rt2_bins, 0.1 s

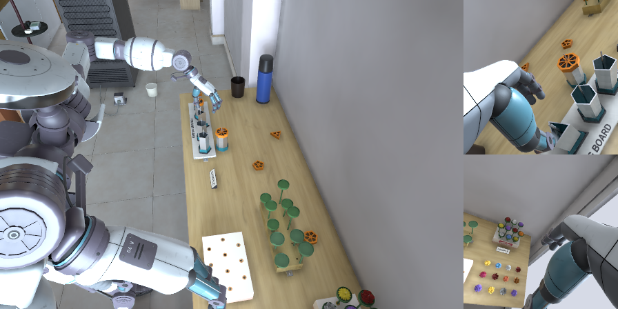R 407 -499 1447, 0 0 -100, 96 -27 0, 119, tips 21 -14 152, 30 130 154, 6 130 155. L 531 550 987, 0 0 -100, -89 46 0, 69, tips 22 -13 153, 33 -102 155, 9 -103 154. Base. Camera 473 -688 1931, 10 68 -72, 99 -15 0

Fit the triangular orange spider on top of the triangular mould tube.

0 128 128 128 128 128 128 0 128 128 128 128 128 128 128 128 128 129 128 136 128 128 129 118 128 127 128 128 128 128 128 128 128 128 128 128
